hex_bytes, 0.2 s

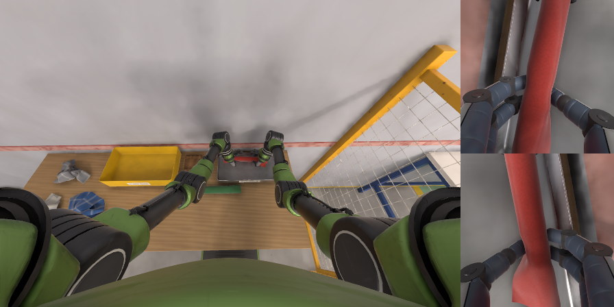R 158 881 503, -33 90 29, 9 -28 96, 18, tips 0 -19 144, 12 17 147, -12 15 147. L 32 882 503, 33 90 29, 11 27 -96, 11, tips 0 16 143, 12 -15 146, -12 -9 145. Base. Head 0 58. Camera 923, 0 85 53, 100 0 0

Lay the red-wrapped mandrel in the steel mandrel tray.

7DD7B185A824809804F9D8008008008008008008008008007E084A8617DB7F780EFF7800800800800800800800800800800800800800800
